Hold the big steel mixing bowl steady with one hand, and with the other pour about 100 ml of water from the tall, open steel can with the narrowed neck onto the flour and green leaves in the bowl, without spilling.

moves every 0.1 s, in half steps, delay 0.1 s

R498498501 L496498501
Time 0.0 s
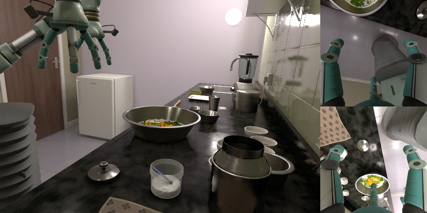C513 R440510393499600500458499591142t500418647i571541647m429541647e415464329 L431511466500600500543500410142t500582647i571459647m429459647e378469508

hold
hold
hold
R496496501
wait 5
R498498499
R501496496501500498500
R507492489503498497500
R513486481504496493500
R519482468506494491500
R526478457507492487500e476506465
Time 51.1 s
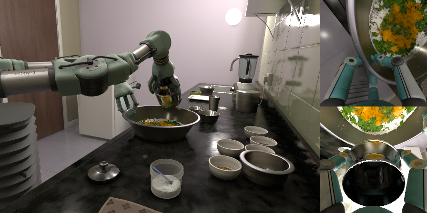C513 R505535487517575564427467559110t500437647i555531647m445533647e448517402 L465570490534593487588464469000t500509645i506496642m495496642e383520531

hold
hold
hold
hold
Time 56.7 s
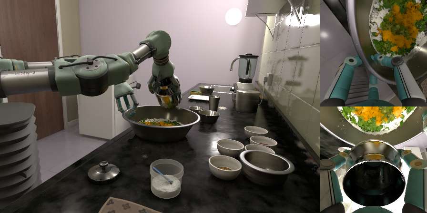C513 R505535487517575564427467559110t500438647i555531647m446533647e448517402 L465570490534593488588463469000t500509645i506496642m495496642e383520531

hold
hold
hold
hold
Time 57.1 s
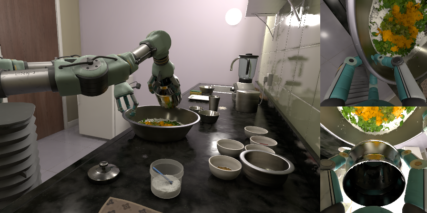C513 R505535487517575564427467559110t500438647i555531647m446533647e448517402 L465570490534593487588463469000t500509645i506496642m495496642e383520531

hold
hold
hold
hold
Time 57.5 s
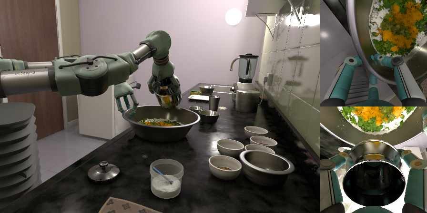C513 R505535487517575564427467559110t500438647i555531647m446533647e448517402 L465570490534593487588463469000t500509645i506496642m495496642e383520531

hold
hold
hold
hold
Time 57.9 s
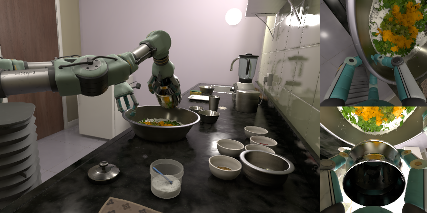C513 R505535487517575564427467559110t500438647i555531647m446533647e448517402 L465570490534593488588464469000t500509645i506496642m495496642e383520531

hold
hold
hold
hold
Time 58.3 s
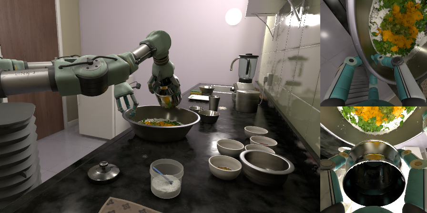C513 R505535487517575564427467559110t500438647i555531647m446533647e448517402 L465570490534593487588463469000t500509645i506496642m495496642e383520531

hold
hold
hold
hold
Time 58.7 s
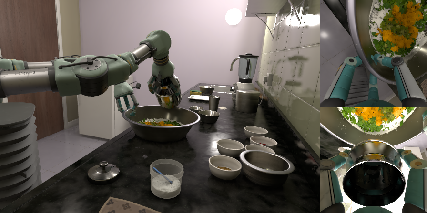C513 R505535487517575564427467559110t500438647i555531647m446533647e448517402 L465570490534593487588464469000t500509645i506496642m495496642e383520531

hold
hold
hold
hold
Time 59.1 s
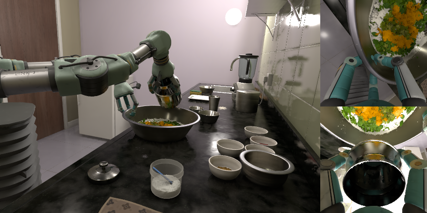C513 R505535487517575564427467559110t500438647i555531647m446533647e448517402 L465570490534593487588463469000t500509645i506496642m495496642e383520531

hold
R492484492501496498500 Lt500474481i490516490m508516491
R488476484499492496500 Lt500492496i497505498m502505498
R484464475494486492500 Lt500501500i501500500m499500500
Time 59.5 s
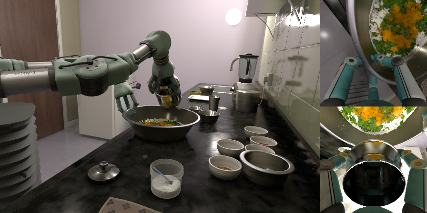C513 R504535487517575564426467559110t500438647i555531647m446533647e448516402 L465570490534593488588464469000t500509645i506496643m495496642e383520531

R479458461490480491500 Lt500502500i502499500m498499500
R476452448487472488500 Lt500503500i502500500m498499500
R474448433485466488500 Lt500504500i504500500m496499500
R476454419481462485500 Lt500515500i515494501m485493502
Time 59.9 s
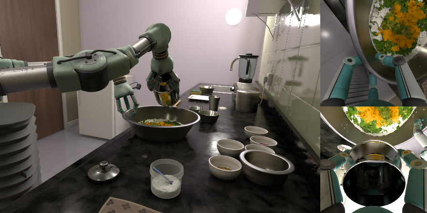C513 R502529481514578560418474552110t500438647i555531647m446533647e449511398 L465570490533594488588465469007t500513646i509493644m492493643e384519531

R478458411481460485500 Lt500522501i526488502m473487503
R482468404479460484500 L496496499t500523501i533483501m473486502
R485472401481458485500 L494498500i517490501m485492501
R490478398479460484500 Li504497501
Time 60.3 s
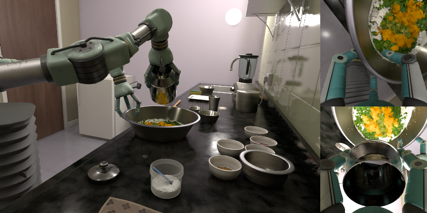C513 R499524467508584554407487535110t500438647i555531647m445533647e450505389 L465570490532594488588466468063t500537647i537480646m467481646e384519530

R493480395479460484500 L491498502
R496484389479460486500 L491496502
R499488386479460486500 L491496502
R501490385481458487500 L491496502
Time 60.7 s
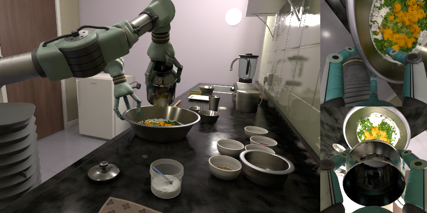C513 R499522450504589544401498514110t500438647i555531647m445533647e450500379 L465570490532594489588466468067t500541647i536479647m464480646e383519531

R506492384479458484500 L491496502
R508494382479458484500 L491498502
R511496381479460484500
R515498380479460484500 L491498502
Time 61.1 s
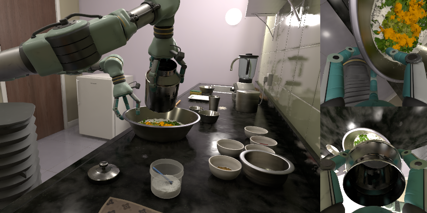C513 R500522432503594534401506491110t500438647i555532647m445533647e449496369 L464570490532594489588466468067t500541647i536479647m464480646e383519532

R517498380479460484500
R519500381479460484500
R523500380479460486500 L494494500
R525502380479460486500 L491486502
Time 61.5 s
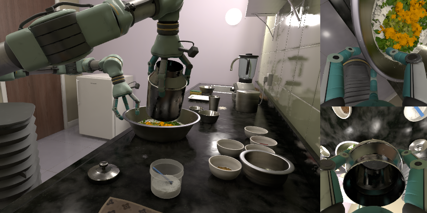C513 R504523412505597524406512469110t500438647i555532647m445533647e447493360 L463570491532594489588466468067t500541647i536479647m464480646e382519532

R529504381479460484500 L489474503
R531506382479460484500 L484458506
R535508383477458484500 L477444508
R539510384477460484500i451471486m549470486 L473430509
